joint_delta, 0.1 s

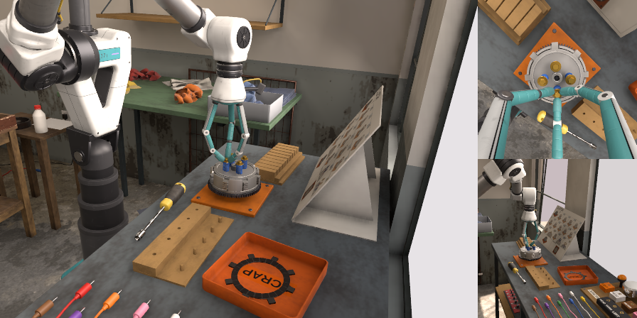R joints 141 20 -126 122 123 -58 152, 473 -29 114, 0 0 -100, 27 -96 0, 11, tips 0 -13 199, 10 6 199, -10 5 199. Torso joints 297. Base. Camera 848 -803 482, -37 84 -40, 91 42 4

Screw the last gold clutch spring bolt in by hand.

R452540556503456444159507t500498501i503502501m497502501 B500500500
